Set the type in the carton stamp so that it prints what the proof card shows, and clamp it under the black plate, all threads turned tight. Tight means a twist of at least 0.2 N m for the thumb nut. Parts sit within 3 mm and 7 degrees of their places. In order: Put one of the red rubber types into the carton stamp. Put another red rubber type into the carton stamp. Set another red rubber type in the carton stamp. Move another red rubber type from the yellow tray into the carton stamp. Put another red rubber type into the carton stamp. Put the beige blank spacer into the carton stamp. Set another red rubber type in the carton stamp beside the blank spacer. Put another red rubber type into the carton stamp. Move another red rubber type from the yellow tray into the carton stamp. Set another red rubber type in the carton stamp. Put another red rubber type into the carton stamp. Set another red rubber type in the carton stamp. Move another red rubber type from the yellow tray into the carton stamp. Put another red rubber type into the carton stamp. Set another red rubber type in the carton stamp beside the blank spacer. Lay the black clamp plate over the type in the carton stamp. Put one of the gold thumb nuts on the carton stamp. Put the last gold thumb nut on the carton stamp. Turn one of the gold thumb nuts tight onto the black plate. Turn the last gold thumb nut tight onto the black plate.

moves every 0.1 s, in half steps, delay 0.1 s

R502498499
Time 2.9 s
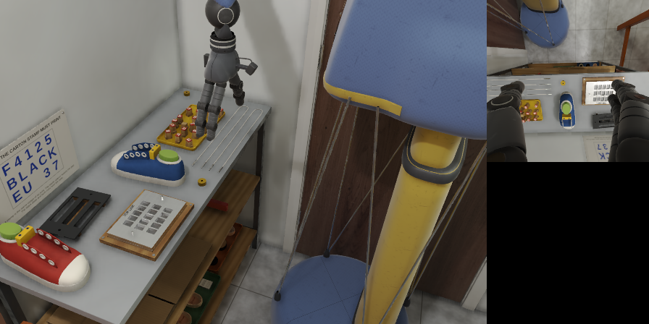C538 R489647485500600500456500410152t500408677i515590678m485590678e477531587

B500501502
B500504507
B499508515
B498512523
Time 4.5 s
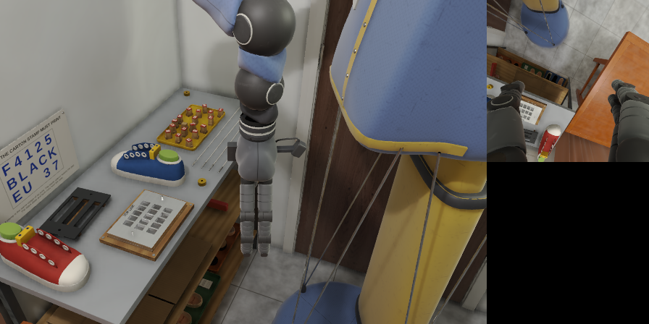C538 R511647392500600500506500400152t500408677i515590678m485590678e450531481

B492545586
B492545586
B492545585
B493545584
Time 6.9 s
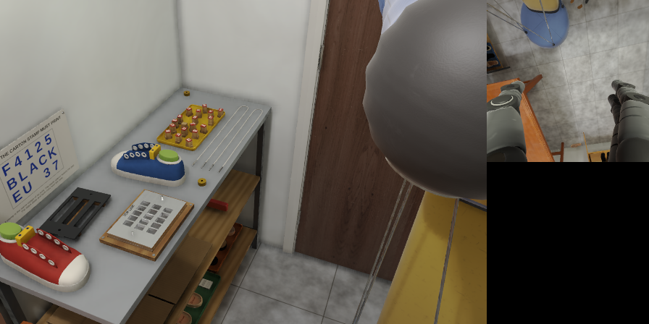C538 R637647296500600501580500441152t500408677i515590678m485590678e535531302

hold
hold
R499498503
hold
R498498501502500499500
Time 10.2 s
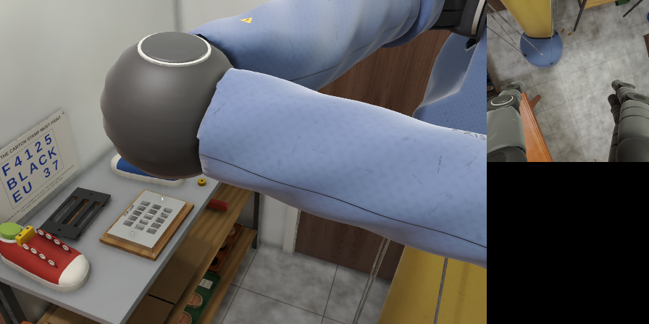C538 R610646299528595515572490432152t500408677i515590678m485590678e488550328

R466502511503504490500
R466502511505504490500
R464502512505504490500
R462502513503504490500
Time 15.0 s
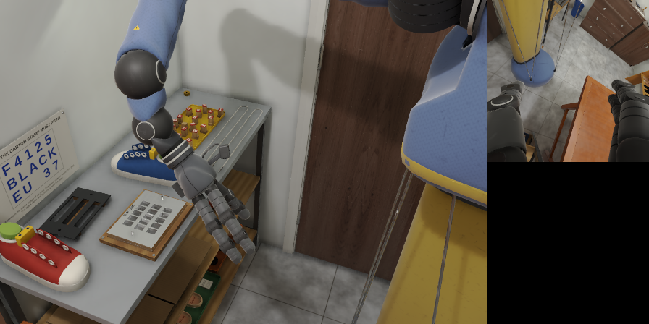C538 R501660399564571469497463407152t500408677i515590678m485590678e469544521

R463494566506514510500
R464494568509512512500e538440532
R464492568509510512500e535436525
R465488565509510512500e536438521
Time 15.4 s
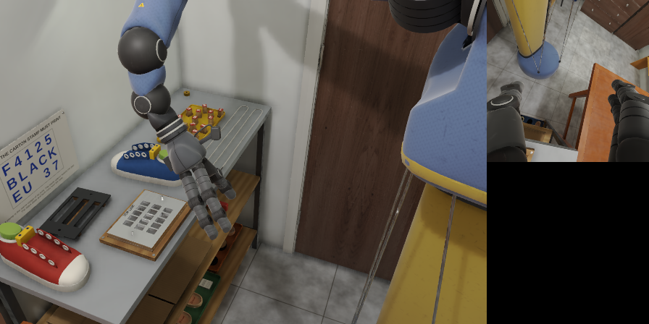C538 R492659413555577467490467406152t500408677i515590678m485590678e478531529

R466486562509510512500e535436519
R468482562509510512500e534434515
R468480562509508512500e531436509
R468480562509508512500e533436507
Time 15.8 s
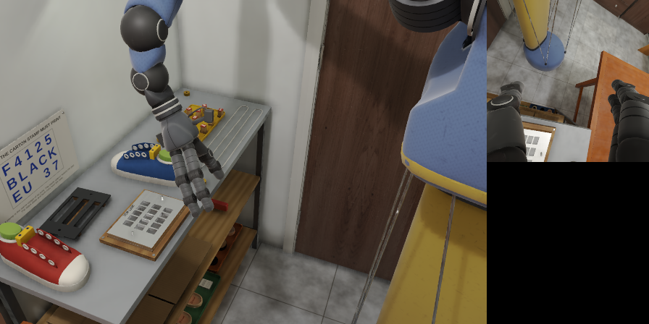C538 R484657427546583468485472405152t500408677i515590678m485590678e486517533

R468478557509508512500e531438503
R470474556509506512500e530438499
R471474554509506512500e529440497
R473472551509506512500e528442494
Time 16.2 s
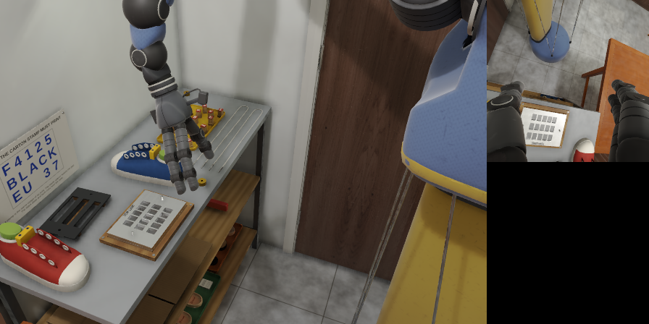C538 R477653440537588471482477404152t500408677i515590678m485590678e493503534

R474470551509504512500e527442492
R476470548508504510500e524444489
R475470546508504510500e523448487
R476468544509504512500e522450485
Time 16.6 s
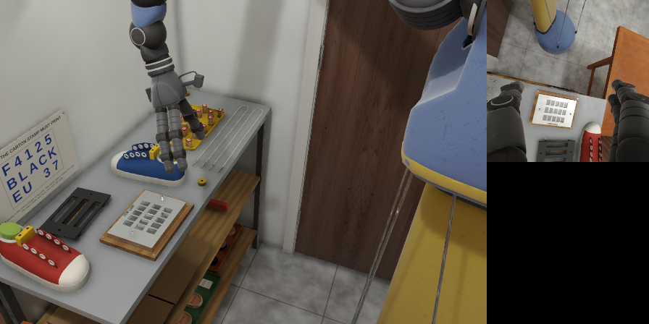C538 R470647451529593476480481404152t500408677i515590678m485590678e499490533

R477468541509502512500e521450483
R480468538508502510500e518452480
R481468535508502510500e518454480
R481466533508502510500e516458481
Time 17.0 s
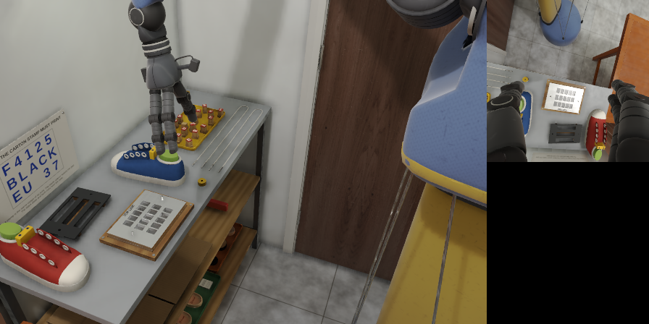C538 R465641460522596481480485403152t500408677i515590678m485590678e505478529

R482466531507502508500e514462480
R481468529507502508500e513464478
R482468526507500508500e513466478
R486470525507500508500e511468479
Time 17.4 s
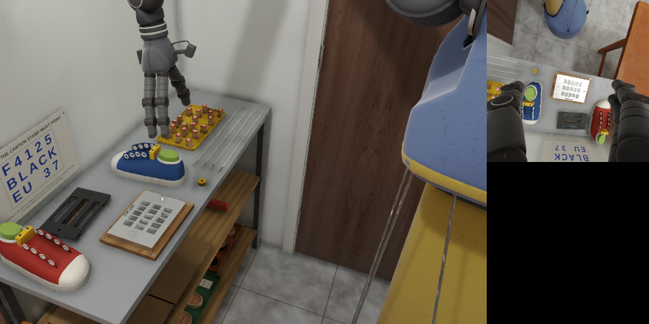C538 R460635467515598486479489403152t500408677i515590678m485590678e510468525

R485468523505500509500e511468479
R486470520505500509500e509472479
R488472518507500506500e505476481
R489474517507500506500e505478481
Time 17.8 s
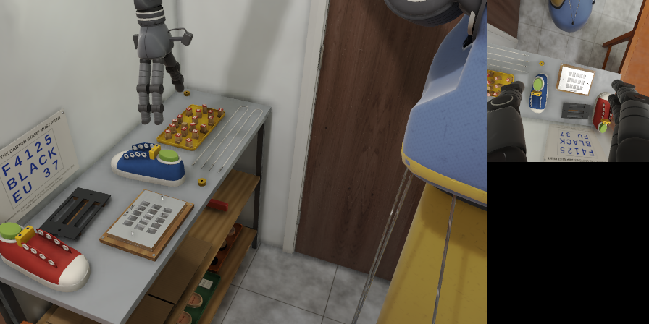C538 R456629472510599490480493402152t500408677i515590678m485590678e513460520

R489474517505500507500e505478481
R491474514505500507500e505480481
R492476512504500505500e504484483
R493478509504500505500e502486484
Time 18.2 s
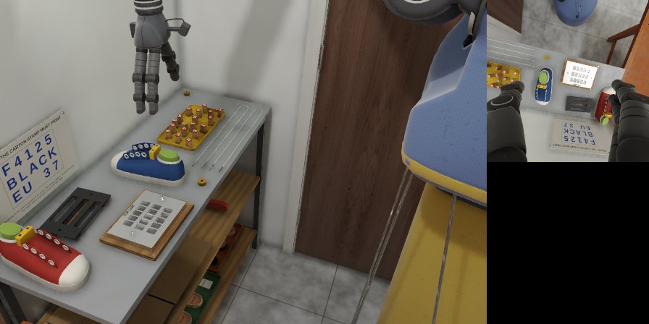C538 R453624476505600495480496402152t500408677i515590678m485590678e516454516

R493480509504500505500e501488485
R493480509504500505500e499490487
R495482508503500503500e498492490
R498484505503500503500e496494491
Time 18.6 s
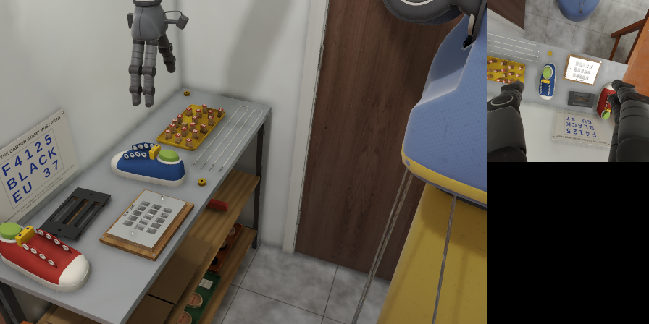C538 R451620478502600498480498402152t500408677i515590678m485590678e518450512

R498488505e496496491
R500488504
R500490504501498502500
R501492502
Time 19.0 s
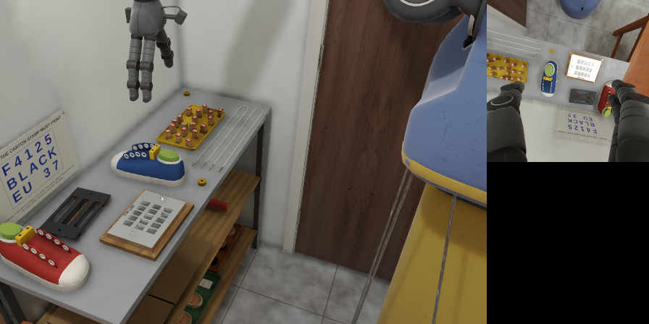C538 R450618479501600499480499402152t500408677i515590678m485590678e519448510

R501494502503500501500
hold
hold
hold
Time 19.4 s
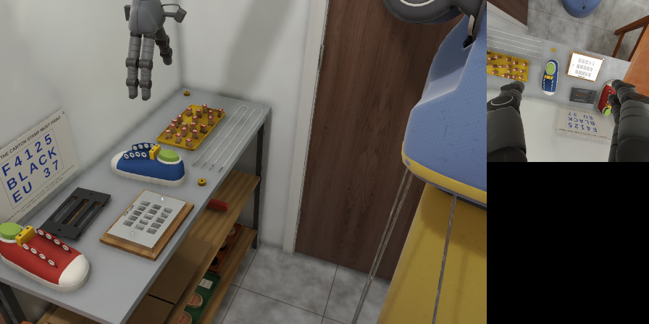C538 R449617480500600500481500402152t500408677i515590678m485590678e519447509

hold
hold
R506494498
R507494497
hold
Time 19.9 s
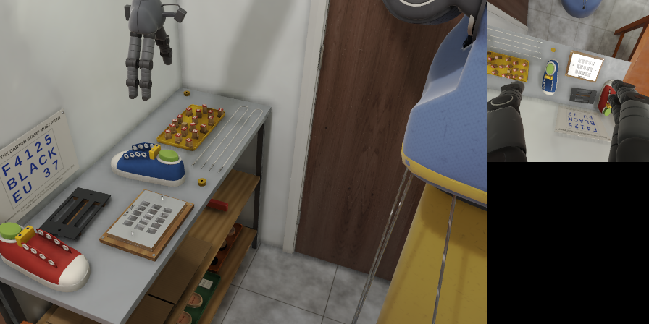C538 R449616480500600500481500402152t500408677i515590678m485590678e520447509

hold
hold
R503498501
R503504501e492512501
R503514501e492522501
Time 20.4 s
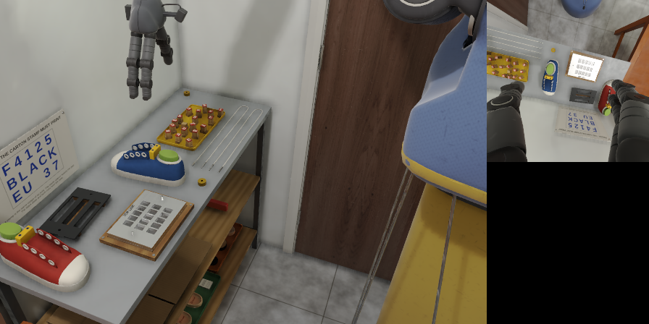C538 R449616480500600500481500402152t500408677i515590678m485590678e520447509

R504526499e492534501
R504534499e493544503
R502544499e489552504
R502550499e487556505
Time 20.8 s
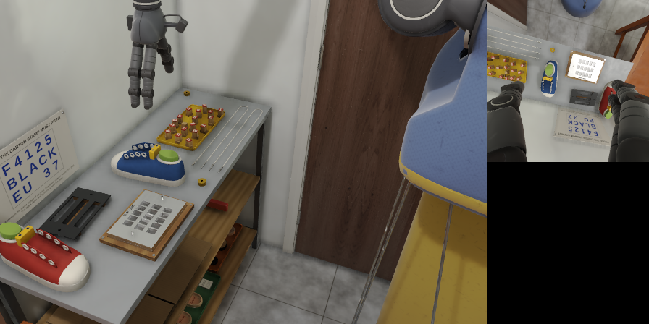C538 R450623480500600500481500402152t500408677i515590678m485590678e520453509

R503548501e489554504
R504546500e491552504
R504540499e493550503
R504540499e493550503
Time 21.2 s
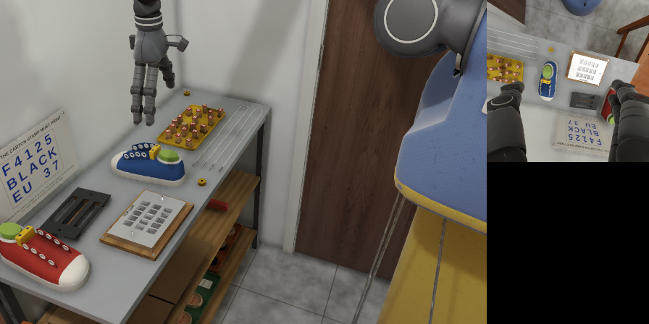C538 R449634480500600500481500402152t500408677i515590678m485590678e519463510

R503540501e492550501
R503542501e492550501
R502542499e493550503
R502540499e493550503
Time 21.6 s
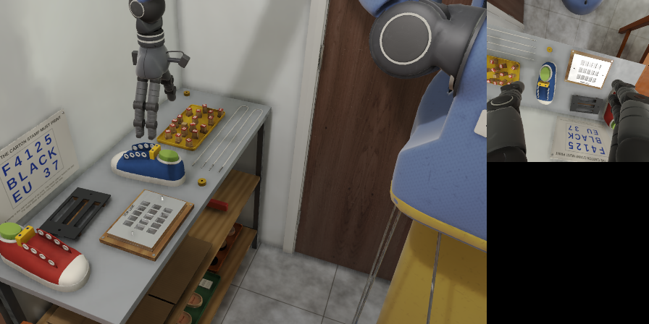C538 R449644480500600500481500402152t500408677i515590678m485590678e519472509

R504540499e494550502
R504540499e494550502
R504542500e493550503
R503540501e493548503
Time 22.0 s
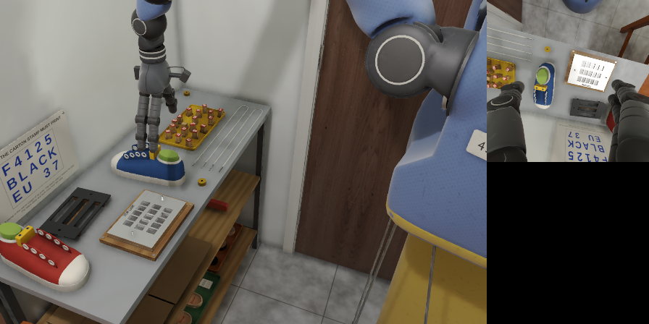C538 R450653480500600500481500402152t500408677i515590678m485590678e519482509

R502540499e493548503
R502538499e494548502
R503534501e498546501
R503526501e502542499
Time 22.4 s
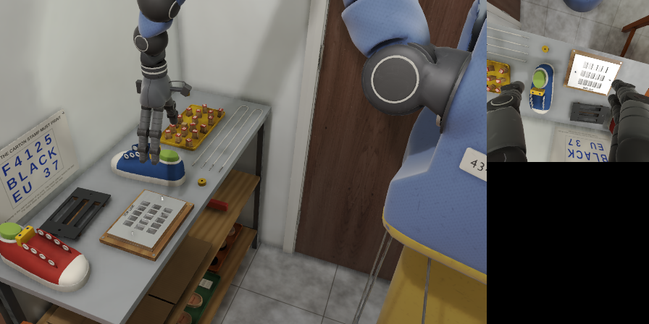C538 R450662480500600500481500402152t500408677i515590678m485590678e519491509

R502516499e498530501
R504506499e494516500
Re490508502
hold
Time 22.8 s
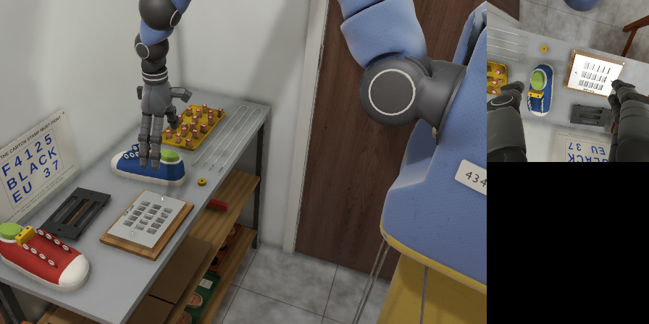C538 R450665480500600500481500402152t500408677i515590678m485590678e520496509

hold
hold
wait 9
R499498515498506501500t500508500i500492500m500492500e501520530
R496498534498514501500t500512500i500488500m500488500e510534554
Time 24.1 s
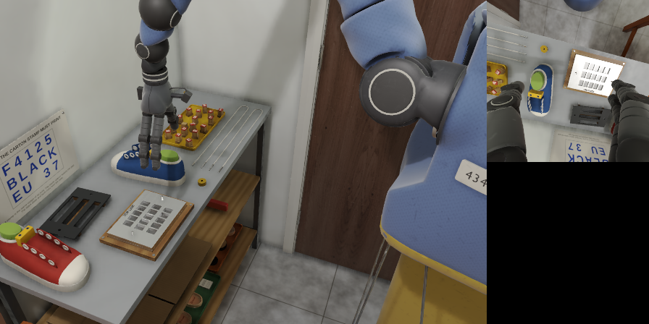C538 R450665480500600500480500402152t500409677i515590678m485590678e520496509

R491498566500524500500t500511500i500489500m500489500e514534553
R488498592500536500500t500509499i500490499m500490499e515524539
R483502612500544500500t500506500i500489500m500489500
R483508622500548500500t500506500i500489500m500489500
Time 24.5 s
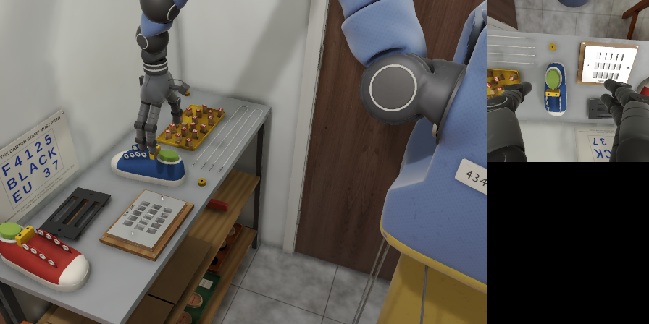C538 R447666495500600499460499408128t500423677i515574678m485574678e525501519

R481524629502550499500t500506500i500488500m500488500
R480536632503552501500t500507500i500489500m500489500
R479546630503552501500t500508500i500489500m500489500
R481548628503550501500t500508500i500488500m500488500
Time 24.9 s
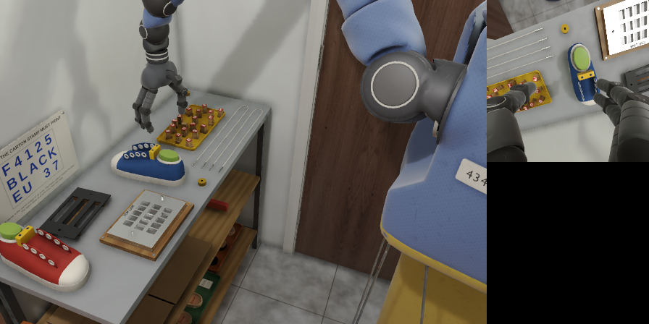C538 R443672523500600499429499429106t500431677i515560678m485560678e527508527

R480550621503548501500t500509500i500488500m500488500
R481550612503544501500t500509499i500488494m500488494e462556523
R484552598503540501500t500509500i500488488m500488488e457554517
R488550580503532501500t500509500i500488483m500488483
